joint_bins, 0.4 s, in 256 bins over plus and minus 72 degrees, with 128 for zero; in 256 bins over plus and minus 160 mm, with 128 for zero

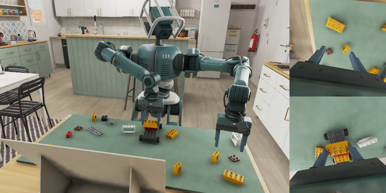R joints 109 2 -115 81 -66 70 69, 458 41 98, 0 0 -100, 3 -100 0, 62. L joints 102 42 -113 59 -75 83 6, 581 366 107, -1 1 -100, -15 -99 -1, 77. Torso joints 351. Base. Camera 1256 180 546, -91 -19 -36, -21 98 1

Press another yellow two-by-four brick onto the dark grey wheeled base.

127 128 128 128 127 127 128 120 128 128 128 128 128 128 128 179 128 128 128 128
